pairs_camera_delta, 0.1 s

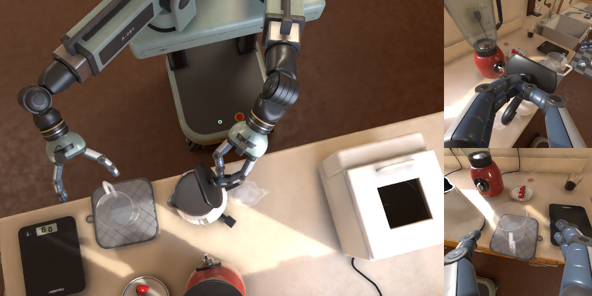R -340 90 1000, 34 82 46, -90 42 -9, 125, tips 0 -72 145, 12 71 147, -12 71 147. L 4 67 914, -48 76 43, -81 -58 12, 0, tips 0 6 144, 12 -3 146, -12 -3 146. Camera 1192, 0 -20 -98

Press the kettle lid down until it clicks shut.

R: position x=+0 y=+0 z=+0 grip=-1 thumb thumb_x=+0 thumb_y=+0 thumb_z=+0 index index_x=+0 index_y=+0 index_z=+0 middle middle_x=+0 middle_y=+1 middle_z=+0 | L: position x=-44 y=+20 z=+0 rotation rx=+4.0 ry=+3.0 rz=-0.6 thumb thumb_x=+0 thumb_y=-1 thumb_z=+0 index index_x=+0 index_y=+0 index_z=+0 middle middle_x=+0 middle_y=+0 middle_z=+0
